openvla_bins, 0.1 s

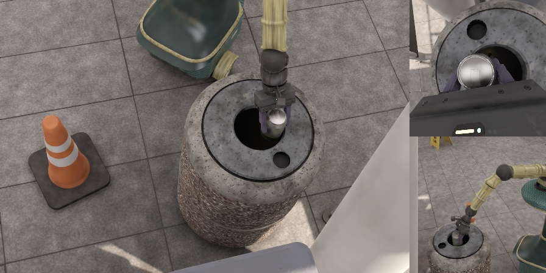R 211 -36 1646, 9 79 61, -94 28 -21, 64. Camera 2164, 8 -41 -91

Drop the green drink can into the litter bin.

128 128 128 128 128 128 135
